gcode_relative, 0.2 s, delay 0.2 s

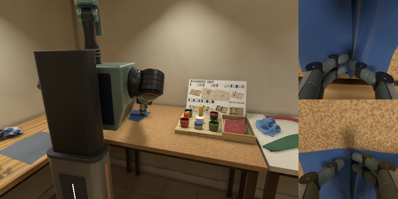R 649 -40 25, -2 2 -100, -99 14 2, 13, tips 0 -16 146, 12 14 146, -12 14 146. L 676 154 16, 2 0 -100, -99 14 -2, 0, tips 0 7 143, 12 -7 145, -12 -8 145. Base. Camera -596 -389 510, 93 23 -28, 23 -97 -2

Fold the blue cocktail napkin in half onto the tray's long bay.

T1 G91 G1 X0.0 Y0.0 Z0.0 A0.0 B0.0 C0.0 S23.1
T1 M100 (thumb) 0.0 -1.8 0.1
T1 M100 (index) 0.0 3.8 0.0
T1 M100 (middle) 0.0 2.7 0.0
T2 G91 G1 X0.0 Y0.0 Z0.0 A0.0 B0.0 C0.0 S0.4
T2 M100 (thumb) 0.0 -1.4 0.2
T2 M100 (index) 0.0 1.2 0.0
